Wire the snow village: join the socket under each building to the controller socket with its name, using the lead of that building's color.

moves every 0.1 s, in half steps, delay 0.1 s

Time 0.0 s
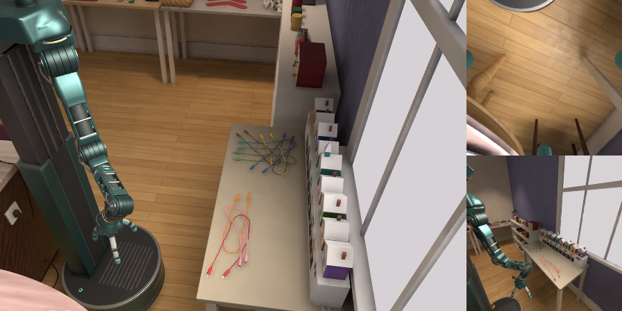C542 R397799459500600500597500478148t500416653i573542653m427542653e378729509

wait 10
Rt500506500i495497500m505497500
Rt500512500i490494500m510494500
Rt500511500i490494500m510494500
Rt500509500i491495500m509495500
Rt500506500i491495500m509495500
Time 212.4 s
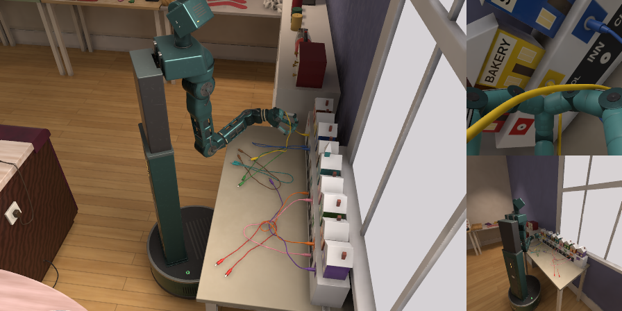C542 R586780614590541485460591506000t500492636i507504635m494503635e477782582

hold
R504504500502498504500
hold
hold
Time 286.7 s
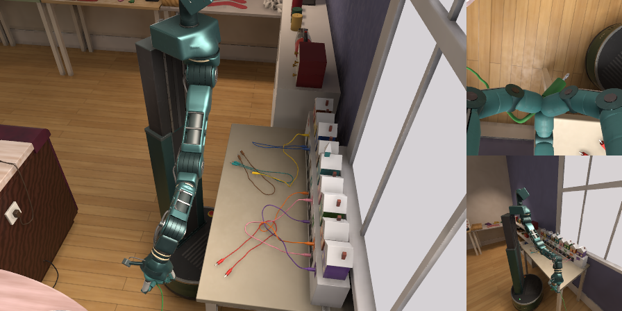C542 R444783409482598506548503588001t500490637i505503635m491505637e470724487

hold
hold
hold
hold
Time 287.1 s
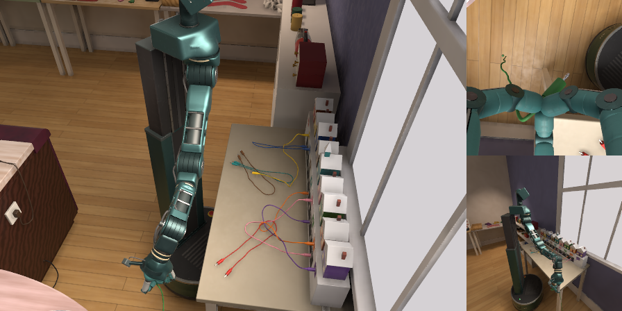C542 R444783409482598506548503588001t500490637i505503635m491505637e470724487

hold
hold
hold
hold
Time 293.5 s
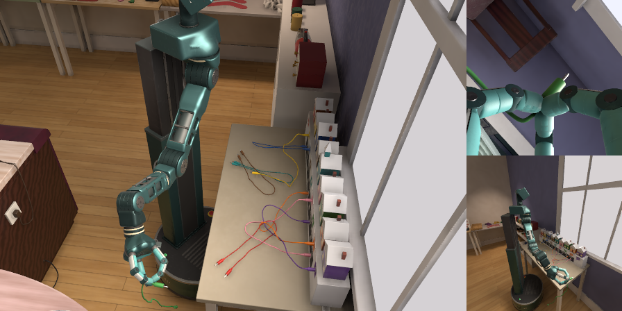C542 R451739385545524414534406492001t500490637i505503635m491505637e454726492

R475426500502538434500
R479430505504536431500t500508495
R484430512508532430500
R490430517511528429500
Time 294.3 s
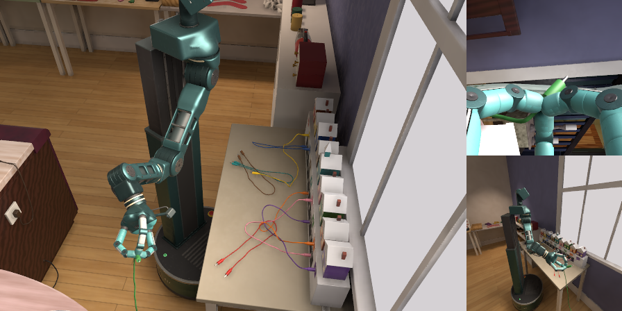C542 R445707390512509401432428485000t500490637i505503635m491505637e449727495

R562408559513498453500
R574402548503490472500
R587402534493484489500
R594406524489482497500
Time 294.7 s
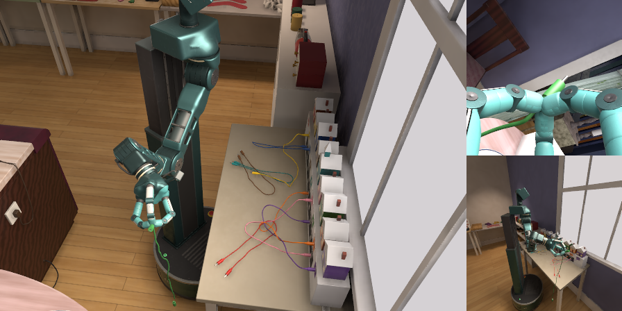C542 R456691401516512402415451480000t500490637i505503635m491505637e450725493

R605416524487482499500
R612428528488480501500
R620450534492480500500t500508494i493496494m510494492
R625466539494480499500
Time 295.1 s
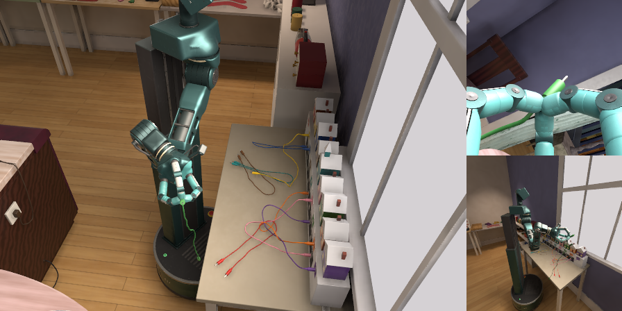C542 R478674406529505404417451473000t500490637i505503635m491505637e456720487

R630480542498480500500
R630488544498480500500
R626496545500482500500
R621504547500482500500
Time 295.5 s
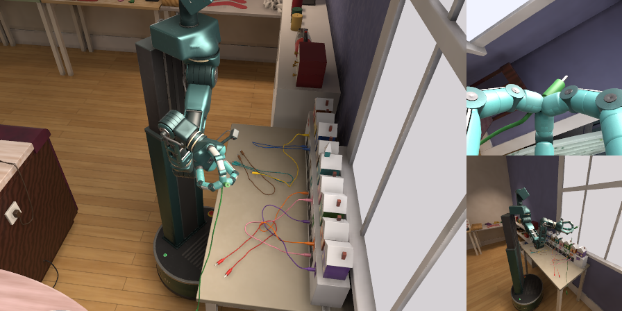C542 R507668416543502410422450462000t500490637i505503635m491505637e473720484

R608508546500484500500
R592512539500486500500
R572514534502488500500
R554512526502492501500
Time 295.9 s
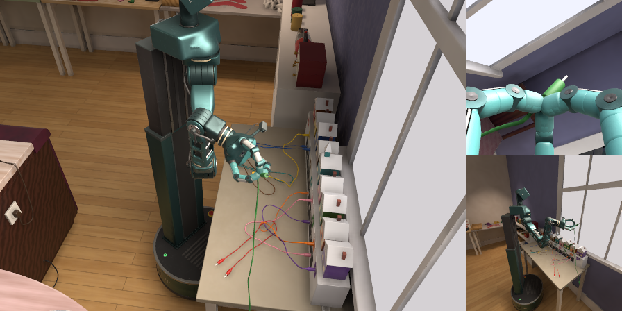C542 R527670424551502414426450455000t500490637i505503635m491505637e483722486

R531506515
R512502505500498500500
hold
hold
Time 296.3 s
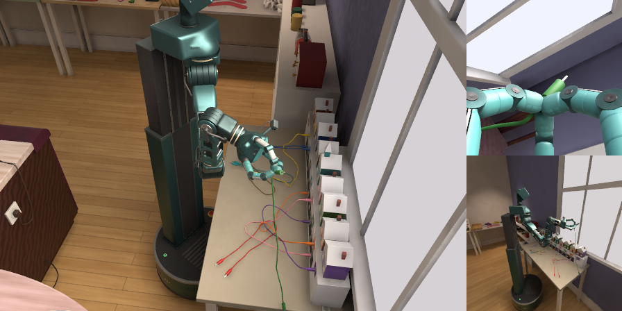C542 R535671427554503416428450452000t500490637i505503635m491505637e488724487

hold
hold
hold
hold
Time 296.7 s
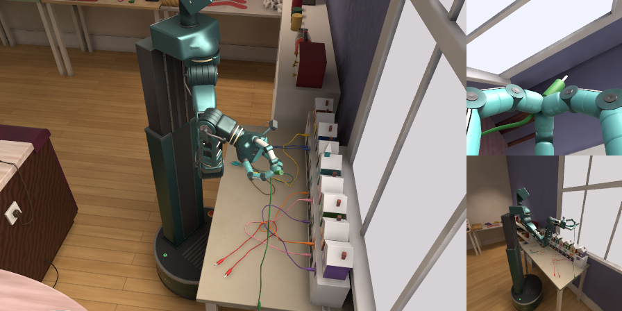C542 R534672427554503416428450452000t500490637i505503635m491505637e488724487

hold
hold
hold
hold
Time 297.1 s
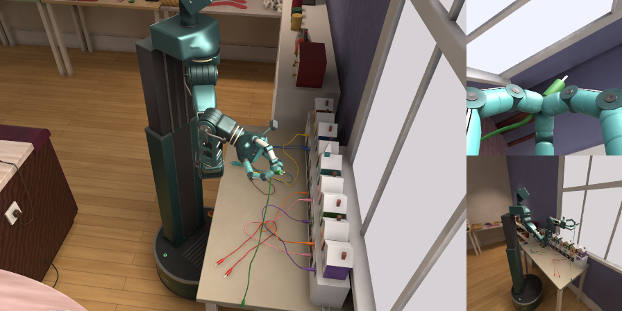C542 R534672427554503416428450452000t500490637i505503635m491505637e488724487

hold
hold
hold
hold
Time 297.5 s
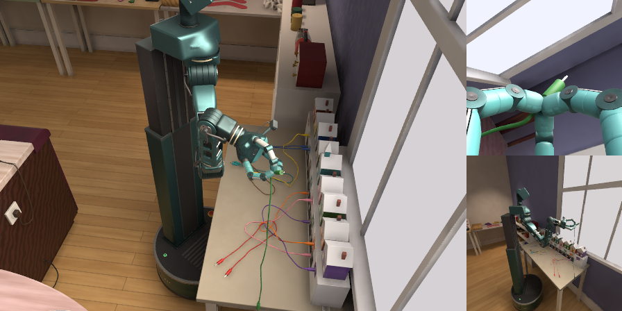C542 R534672427554503416428450452000t500490637i505503635m491505637e488724487

hold
hold
hold
hold
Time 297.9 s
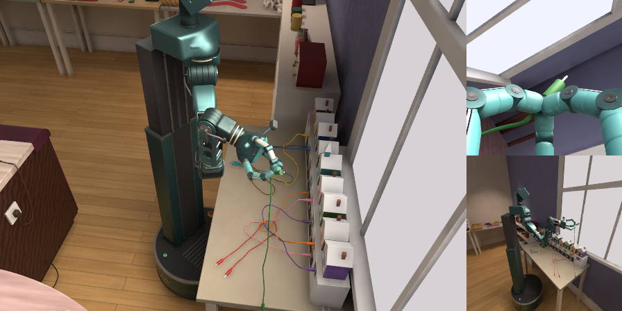C542 R534672427554503416428450452000t500490637i505503635m491505637e488724487

hold
hold
hold
hold
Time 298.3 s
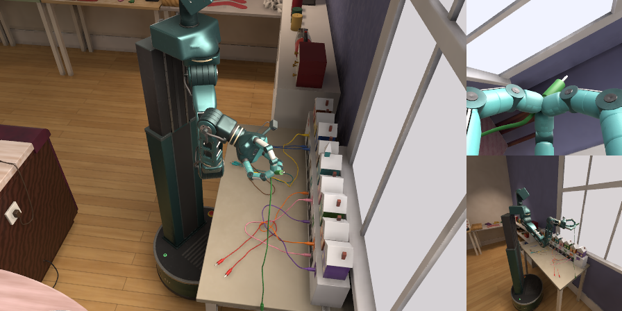C542 R534672427554503416428450452000t500490637i505503635m491505637e488724487

hold
R501496496
R506472476498502499500
R513446453495506497500
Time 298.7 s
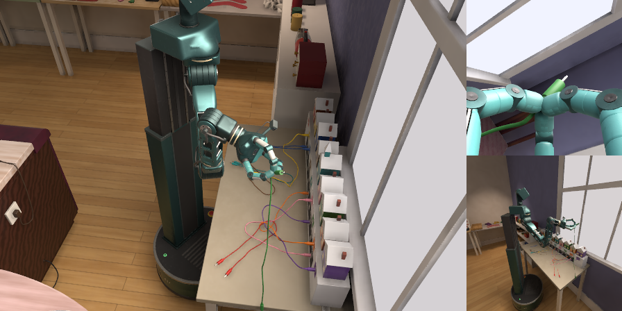C542 R534671426554503416428450452000t500490637i505503635m491505637e488722486

R513442453495506497500
R509458469i492495494
R502482493500500500500
R499500513500496500500i493496494
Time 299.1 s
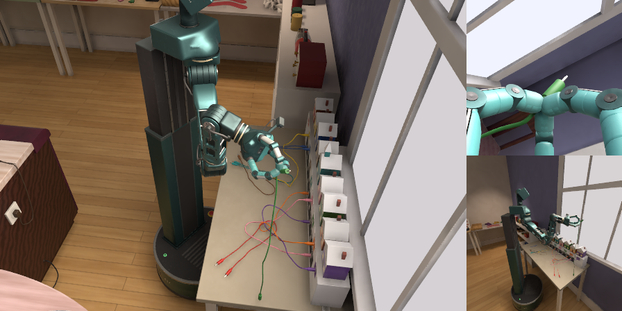C542 R537662419552501414426450455000t500490637i505503635m491505637e490715482

R494516526500494502500
R492528533500494502500
R491544537502494501500
R489560540502494501500
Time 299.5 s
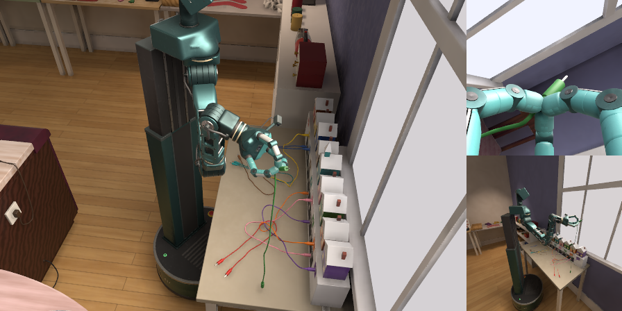C542 R536664423554501416428449453000t500490637i505503635m491505637e489717483

R488566542502496501500
R487568547502496501500
R484566551502494500500
R483564556502494500500
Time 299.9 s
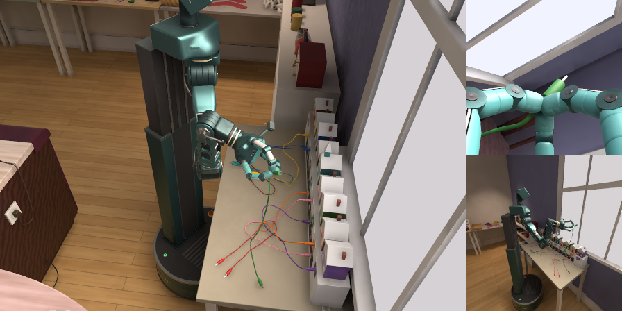C542 R533677431557503418430450449000t500490637i505503635m491505637e486729491

R480564561500494500500
R480558561500494500500
R488538542500494500500i492495494
Rt500509493i491495492m512493490
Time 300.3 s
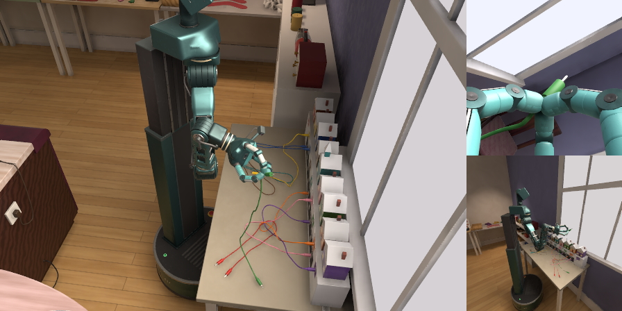C542 R529691445561503421432450446000t500490637i505503635m491505637e481743505

Rt500508494i493496494m510494492
hold
hold
hold
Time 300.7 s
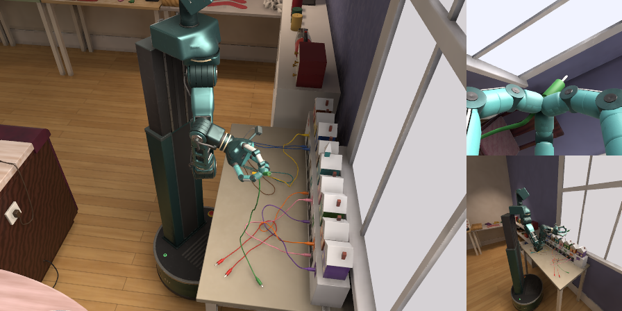C542 R529692446562503421433450445000t500490637i505503635m491505637e481743505

hold
hold
hold
hold
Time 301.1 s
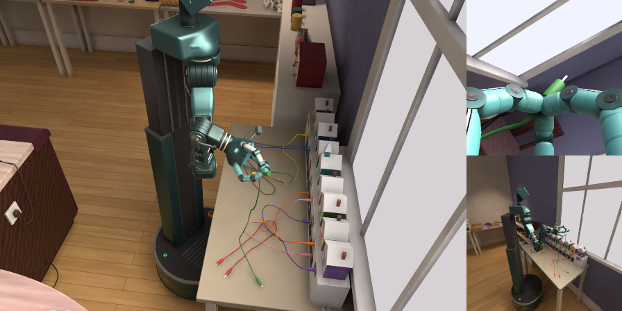C542 R529691446562503421433450445000t500490637i505503635m491505637e481743505

hold
R501500506500498500500
R513504536495484495500
R525510570489468490500
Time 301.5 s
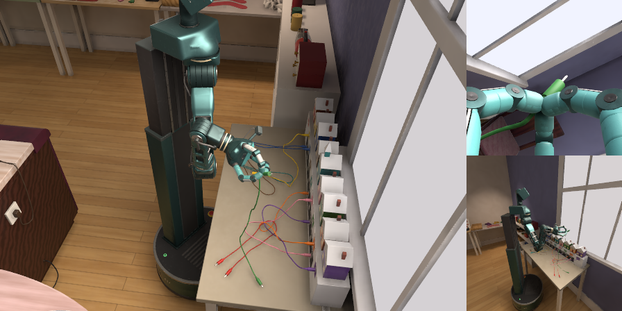C542 R529692446562503422433450445000t500490637i505503635m491505637e481743505

R533520601486456485500
R534530615486452483500i492495494
R530552614488456486500t500509493i491495492m512493490
R526572607491464490500t500510492i490494491m513492489
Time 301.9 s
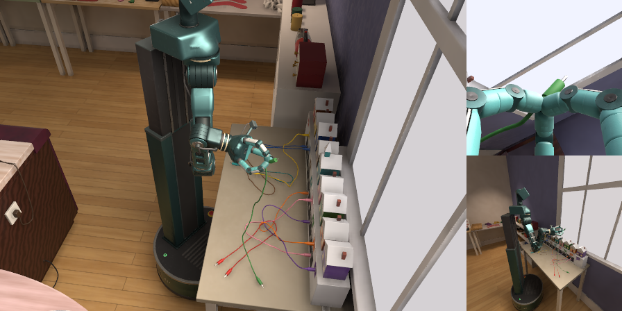C542 R536695464580491441445450433000t500490637i505503635m491505637e479750517

R527588601494468493500t500511492i489494491
R525596595497470495500t500509493i491495492m512493490
R515602585501480498500t500510493i490494492m513493489
R501610572506492501500t500511492i489494491m514492488
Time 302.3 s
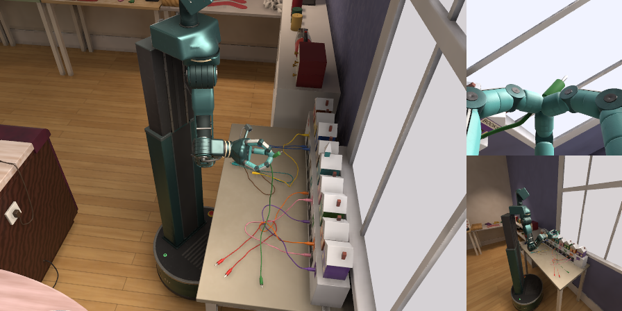C542 R541712486591483462459450424000t500490637i505503635m491505637e479758542

R487620547509504510500t500509493i491495492m512493490
R481628521509514518500t500508494i492495493m511494491
R482630492506518525500
R487630472505516528500t500509493i491495492m512493490
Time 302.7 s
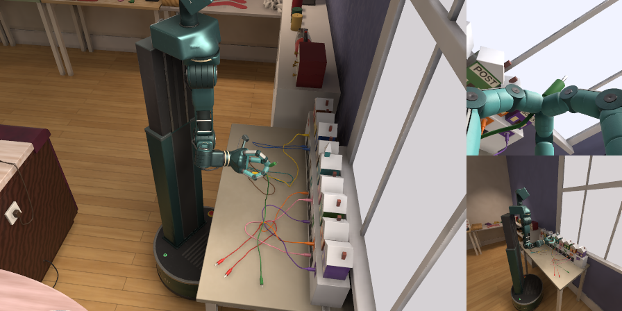C542 R540736496591490460461452422000t500490637i505503635m491505637e477759566

R492630469509510527500t500510492i490494491m513492489
R502630473515504527500t500511492i489494491
R518626473520496530500
R539614466521488536500
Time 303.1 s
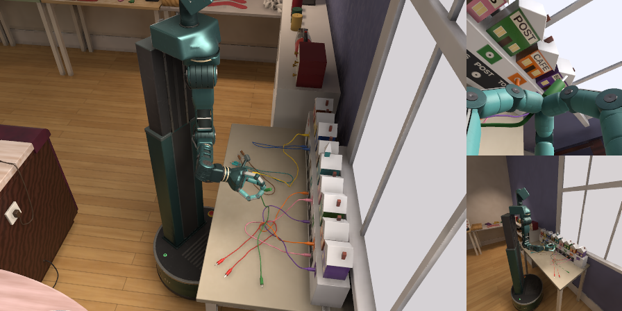C542 R538763491588509454464450422000t500490637i505503635m491505637e477758569

R563598454518482539500
R579584445516478541500
R581570453514476542500
R574556467512474542500
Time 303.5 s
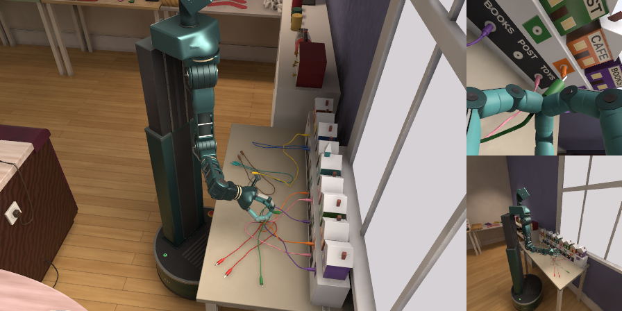C542 R550785483587536466486453413000t500490637i505503635m491505637e479759550

R559542481511478536500
R545526489507482529500
R526512496504490516500
R510502500501496506500t500509493i491495492m512493490
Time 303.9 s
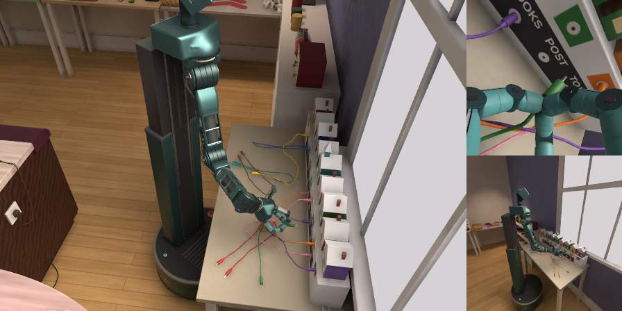C542 R563796478578561484513460409000t500490637i505503635m491505637e491754530

Rt500508494i492496494m510494492
R498500500
R502504500500500500500
R517526496499498506500
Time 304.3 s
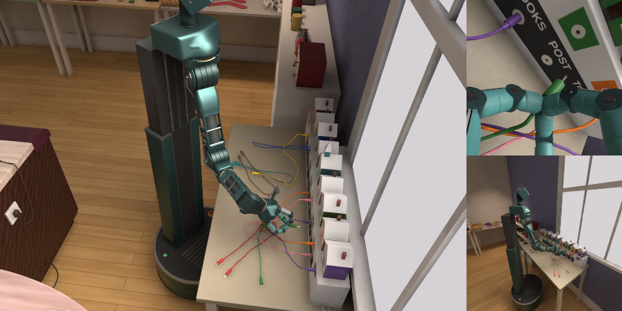C542 R564796478577562485514461409000t500490637i505503635m491505637e491754530

R535546491499494515500
R541556492502492518500
R537554493503492520500t500509494i491495493m511493491
R528544495504494516500t500510493i490494492m512493490
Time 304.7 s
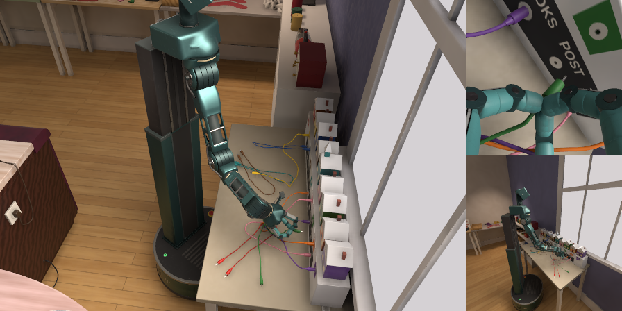C542 R569804477573568488520462410000t500490637i505503635m491505637e497751524

R518530498503496512500t500511492i489494491m514492488
R508516498502498508500
R502504500t500508494i492496494m510494492
hold
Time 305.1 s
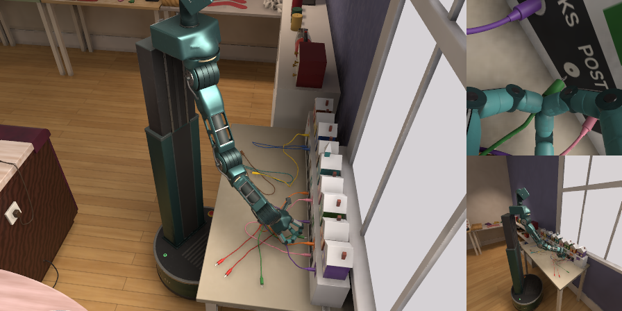C542 R573811476566574492526466410000t500490637i505503635m491505637e503746518

hold
R508500500500504502500
R514500499501508504500
R516500498
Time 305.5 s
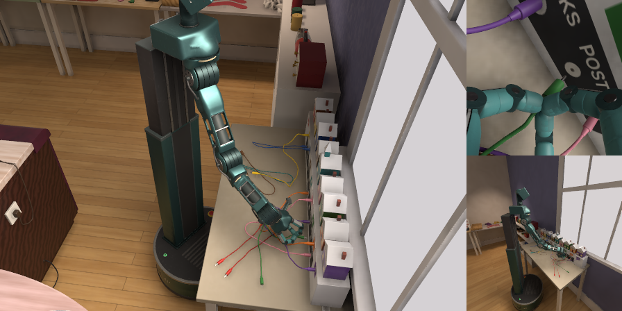C542 R573811477566575491526466409000t500490637i505503635m491505637e504746519

R514502497
R509504496
R507504496
R509502496t500509494i491495493m511493491
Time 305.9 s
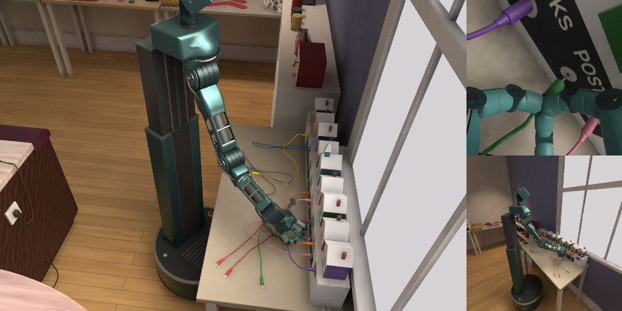C542 R576812476564576490524467409000t500490637i505503635m491505637e506745517

R514500497t500510493i490494492m513493490
R516498498t500511492i489494491m514492488
R518498498
hold
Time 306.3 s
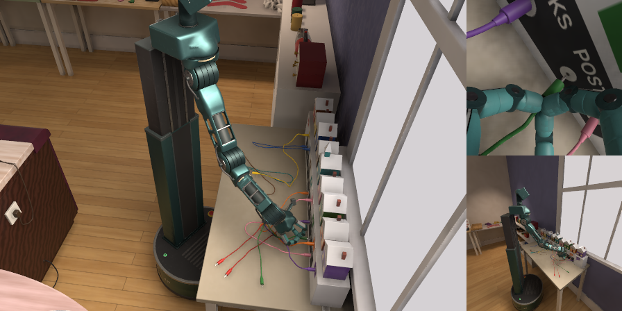C542 R576812476564576490524468408001t500490637i505503635m491505637e506744517

R514498497
hold
hold
hold
hold
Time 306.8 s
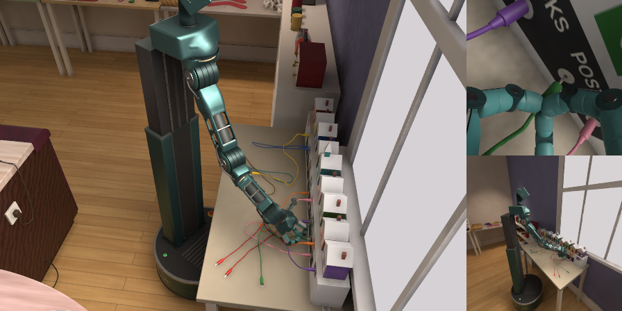C542 R577812476564576490524468408001t500490637i504503635m490506638e507744517

hold
hold
hold
hold
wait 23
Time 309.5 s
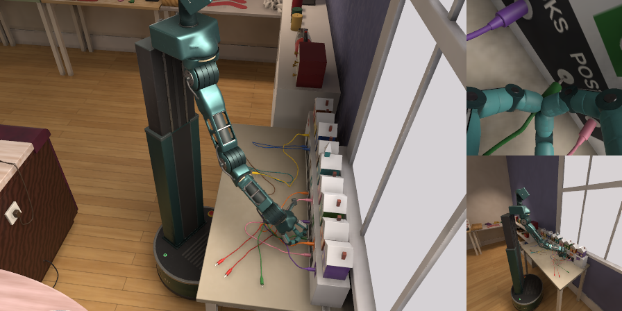C542 R577812476564576490524467408001t500490637i504503634m490506638e507744517

hold
hold
hold
hold
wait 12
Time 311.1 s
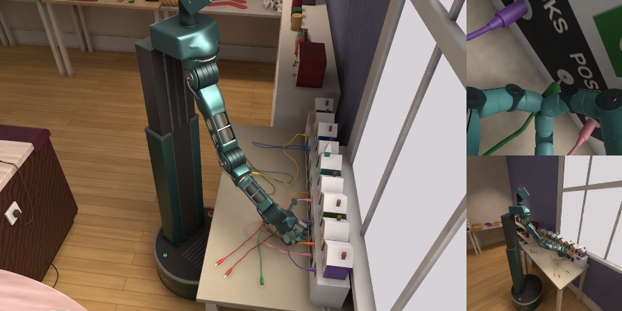C542 R577812476564576490524467408001t500490637i504502634m490506638e507744517

hold
hold
hold
hold
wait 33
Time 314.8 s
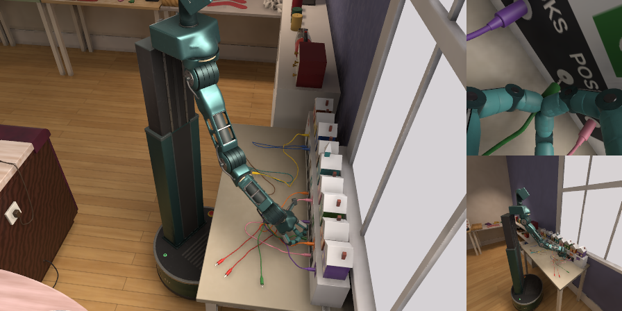C542 R577812476564576490524467408001t500490637i504502634m490506638e507744517

hold
hold
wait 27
R498498500
R488498501
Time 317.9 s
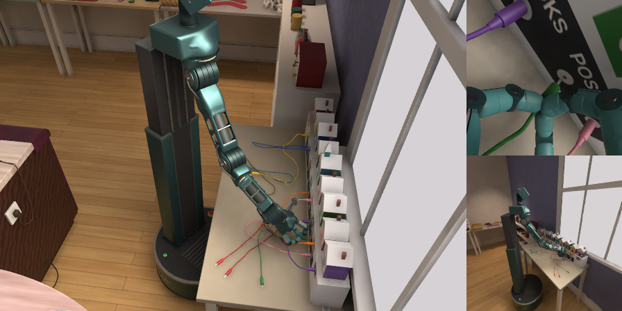C542 R577812476564576490524467408001t500490637i504502634m490506638e507744516

R484498504
R487494505t500509494i493496495m511494491
hold
R497498503
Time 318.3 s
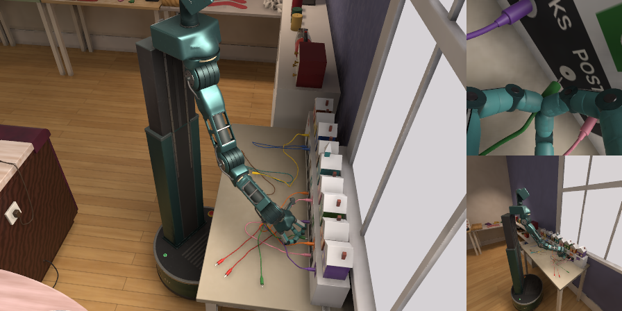C542 R575811476565576490524467409001t500490637i504502635m491505638e505746518

R498500499
R500500500
hold
hold
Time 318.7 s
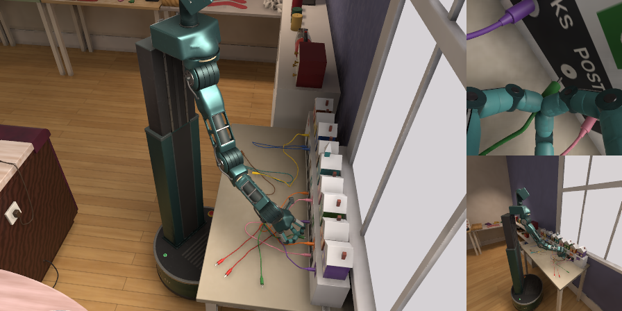C542 R574811476565576490524467409001t500490638i504502635m490505638e504746519

hold
R500502502
hold
hold
hold
